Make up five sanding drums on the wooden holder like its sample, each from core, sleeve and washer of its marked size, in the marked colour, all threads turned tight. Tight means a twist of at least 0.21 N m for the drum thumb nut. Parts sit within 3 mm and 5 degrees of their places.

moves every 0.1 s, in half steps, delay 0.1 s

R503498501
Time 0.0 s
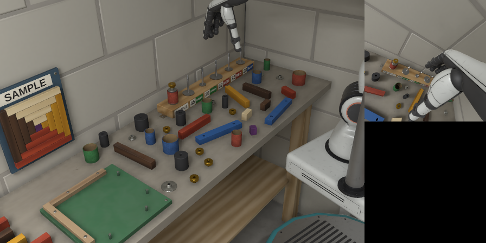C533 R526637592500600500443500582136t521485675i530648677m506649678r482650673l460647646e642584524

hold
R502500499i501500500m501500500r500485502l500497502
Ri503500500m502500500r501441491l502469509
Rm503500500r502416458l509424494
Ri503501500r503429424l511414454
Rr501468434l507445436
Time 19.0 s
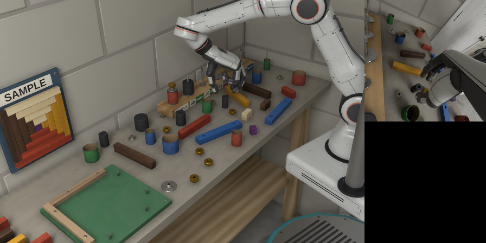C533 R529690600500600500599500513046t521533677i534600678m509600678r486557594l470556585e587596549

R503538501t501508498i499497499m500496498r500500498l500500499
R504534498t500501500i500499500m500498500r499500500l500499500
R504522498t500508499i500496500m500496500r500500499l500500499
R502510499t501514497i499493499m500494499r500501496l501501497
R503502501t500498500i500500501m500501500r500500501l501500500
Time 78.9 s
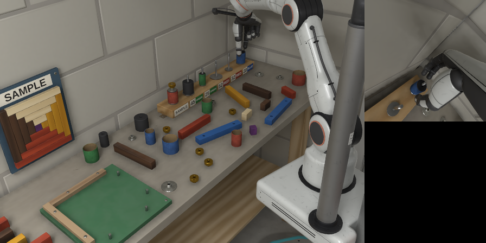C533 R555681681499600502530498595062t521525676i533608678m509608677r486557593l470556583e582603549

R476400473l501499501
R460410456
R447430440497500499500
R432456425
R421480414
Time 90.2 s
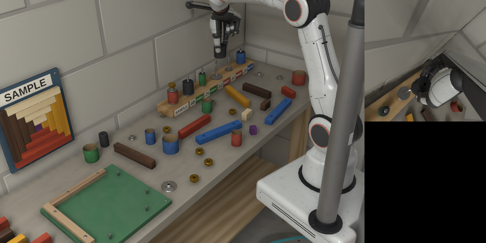C533 R529667650500600500530500595042t522533677i534597678m509596677r486561579l469559572e578592529

R492498497
R492500497
R491500495
R491500495
R492502497
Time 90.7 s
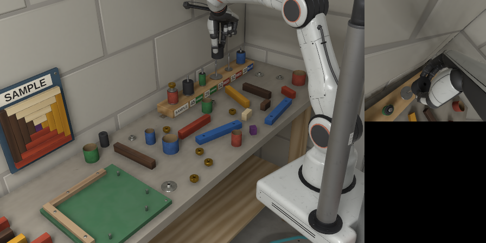C533 R526667649499600499530501595042t522533677i534597678m509596677r486561579l469559572e577592530

R495506498
R499506498
R501506497
R501508497t503524494m500489497
R502508499
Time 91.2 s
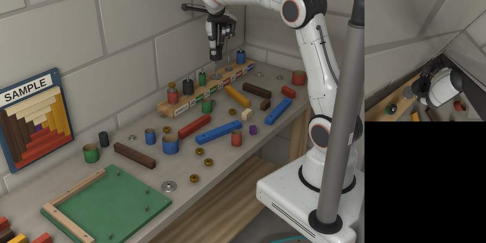C533 R525669649499600499530501595042t522533677i534597678m509596677r486561579l469559572e577593530

R502508499
R502508499
R502512499
R502514499
R502498499500500500500
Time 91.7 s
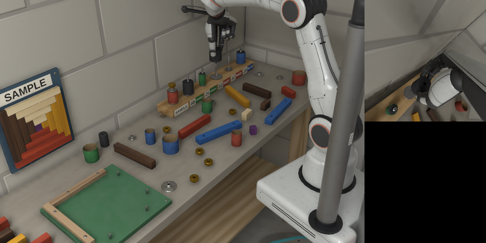C533 R525671649499600500530500595042t523533677i534597678m509596677r486561579l469559572e576593530

hold
hold
hold
Rt500525494
hold
R503498497
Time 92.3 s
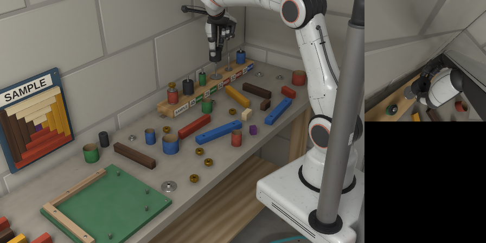C533 R525670649499600500530501595042t523533677i534597678m509596678r486561579l469559572e577593530

R505496496
R505494496
R504498498
R504502498
R504506498
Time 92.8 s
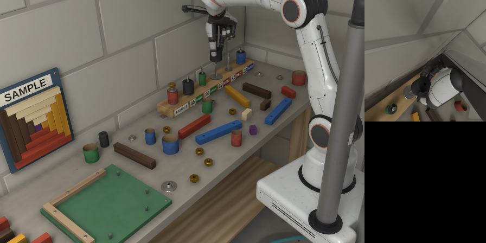C533 R525670649499600500530500595042t522533677i534597678m509596678r486561579l469559572e577592530

R502506499
R502508499
R502508499
hold
hold
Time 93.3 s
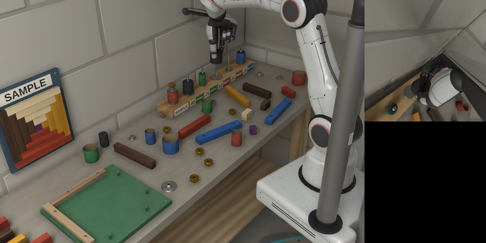C533 R525673649499600500530501595042t522533677i534597678m509596678r486561579l469559572e577593530

hold
R501506497
R501516497
R502528499
R502534499
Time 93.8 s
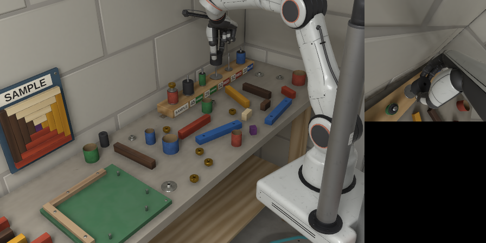C533 R525675649499600500530500595042t522533677i534597678m509596678r486561579l469559572e577593530

R502538499
R502538499500500500500
R503538497
R503534497
R504522498
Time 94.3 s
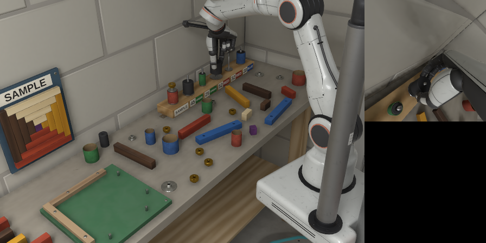C533 R525686649499600499530501595042t522533677i534597678m509596678r486561579l469559572e575594532

R504512498
R504502498
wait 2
Rt500512497i499493498m500494498
Rt499500500i500499500m500499500
Rt500499500i500501500m500501500
R501498497t500499500i500502500m500502500
Rt500499500i500502500m500503500
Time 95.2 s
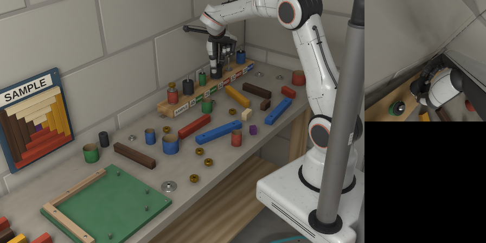C533 R525689649499600500530501595046t523530677i535598678m509597678r486561579l469559572e575594533

Rt500498500i500503500m500503500
R502498499t499495500i499507500m500507500r500500504l501498504
Rt499497500i499506500r500498505l500498505
Rt499499500i499503500r500497510l501498508
R502498499l501499506
Rr500500505l500500504
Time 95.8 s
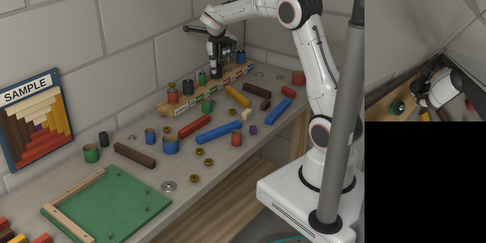C533 R525689649499600500530501595058t522527677i534606678m509605678r486558585l469557578e575594533

Rr500500503l500500502
Rr500500503l500500502
Rl501500502
Rr500499502l501500502
R502488499t500495500i500505500m500505500l501499501
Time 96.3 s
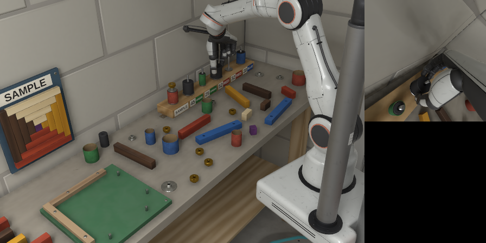C533 R525690649499600499530501595057t522527677i534605678m509606678r486558593l469556583e575594533

R502470499r500500501
R509456496500502500500l500499501
R523458493500506500500
R545466488500510500500
R569478484498516501500
